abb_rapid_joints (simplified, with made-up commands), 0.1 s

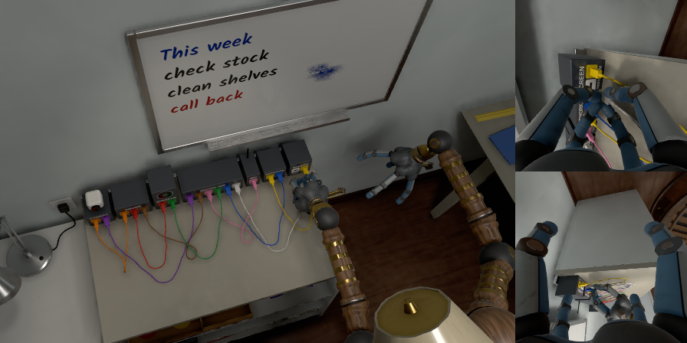R joints 60 57 -68 78 81 -91 -115, 744 -405 94, 9 49 -86, -59 73 36, 195, tips 0 -110 179, 109 0 179, 0 109 179, -109 0 179. L joints -79 45 76 87 -41 -45 51, 824 -122 59, 79 -4 -61, -40 -78 -47, 13, tips 0 21 178, 12 0 173, -1 -12 173, -18 -6 176. Torso joints 297. Base. Camera 67 357 1755, 44 -17 -88, -29 -96 4
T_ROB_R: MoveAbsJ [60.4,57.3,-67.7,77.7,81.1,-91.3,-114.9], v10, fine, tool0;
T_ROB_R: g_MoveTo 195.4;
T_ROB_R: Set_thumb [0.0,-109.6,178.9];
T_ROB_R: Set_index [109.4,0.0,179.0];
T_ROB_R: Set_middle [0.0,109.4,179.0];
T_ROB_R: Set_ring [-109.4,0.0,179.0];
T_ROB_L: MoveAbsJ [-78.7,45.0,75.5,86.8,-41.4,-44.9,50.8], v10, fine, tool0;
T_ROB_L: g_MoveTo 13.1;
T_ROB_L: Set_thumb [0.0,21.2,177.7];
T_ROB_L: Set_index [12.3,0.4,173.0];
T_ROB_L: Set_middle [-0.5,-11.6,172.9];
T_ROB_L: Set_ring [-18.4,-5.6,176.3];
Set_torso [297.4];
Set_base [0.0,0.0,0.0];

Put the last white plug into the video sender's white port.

T_ROB_L: g_MoveTo 0.0;
T_ROB_L: Set_thumb [0.0,14.3,173.7];
T_ROB_L: Set_index [11.6,-0.4,172.5];
T_ROB_L: Set_middle [0.3,-10.9,172.5];
T_ROB_L: Set_ring [-10.4,1.8,172.3];
